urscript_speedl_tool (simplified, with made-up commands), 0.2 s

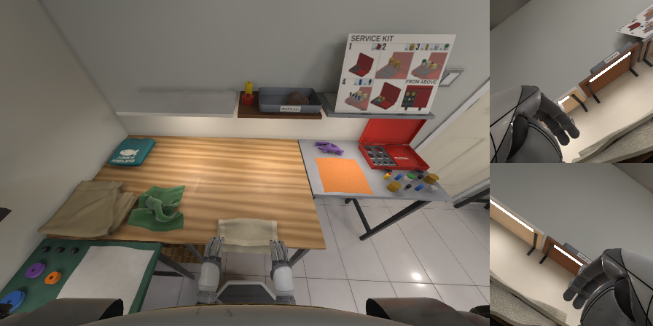R 114 714 179, -2 46 89, -1 -89 46, 42, tips 14 21 134, 25 79 135, 7 78 136, -11 80 131. L -99 713 190, 7 45 89, -4 89 -45, 41, tips 14 -22 134, 25 -79 136, 7 -79 136, -11 -80 131. Base. Head 0 48. Camera 736, 0 74 67, 100 0 0

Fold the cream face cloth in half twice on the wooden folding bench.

right: speedl(in_tool([0.000, -0.013, -0.001, 0.00, 0.00, 0.00]), a=5)
right: rq_move(171)
right: set_thumb([0.002, 0.005, 0.000])
right: set_index([0.000, -0.015, 0.000])
right: set_middle([0.000, -0.017, 0.000])
right: set_ring([0.000, -0.015, 0.000])
left: speedl(in_tool([0.000, 0.013, 0.000, 0.00, 0.00, 0.00]), a=5)
left: rq_move(171)
left: set_thumb([0.002, -0.005, 0.000])
left: set_index([0.000, 0.020, 0.000])
left: set_middle([0.000, 0.015, 0.000])
left: set_ring([0.000, 0.015, 0.000])
set_base([0.000, 0.000, 0.00])
set_head([0.00, 0.00])
